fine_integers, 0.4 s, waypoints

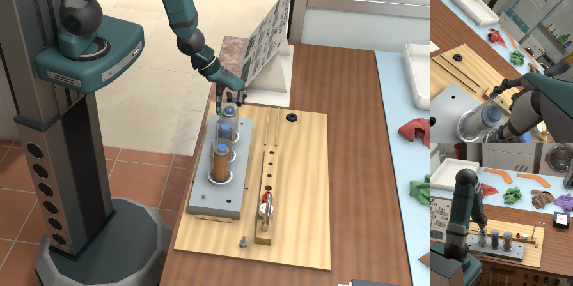R 466 107 177, 0 0 -100, 98 22 0, 24, tips -6 19 124, 38 72 126, 6 44 69. Base. Camera 923 -1009 1096, -31 68 -66, 90 43 3
46616,10712,17665,-19594,-24554,41,2396,-573,1911,12429,3812,7171,12557,627,4444,6899,0,0,0

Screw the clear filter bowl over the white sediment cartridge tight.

46613,10696,17726,-19545,-24518,-18,1146,1063,3125,12443,2601,5778,12211,630,4444,6823,3,2,10
